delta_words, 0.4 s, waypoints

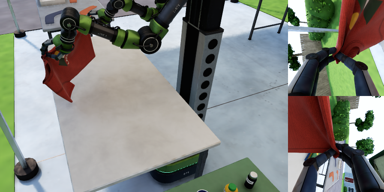R -336 530 1389, -93 28 25, -27 -96 7, 0, tips 0 -8 144, 12 4 146, -12 4 146. L -449 529 984, -83 50 23, 48 86 -14, 0, tips 0 7 144, 12 -7 146, -12 -7 146. Base. Camera 912, 0 62 78, 100 0 0

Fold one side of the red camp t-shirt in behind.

R left 15 up 18 away 9 tipaway 1 cw 7 tipleft 3t500527483i500477487m500478487 L left 61 up 19 away 24 cw 7 tipleft 1t500472482i500523487m500523488 B500500500
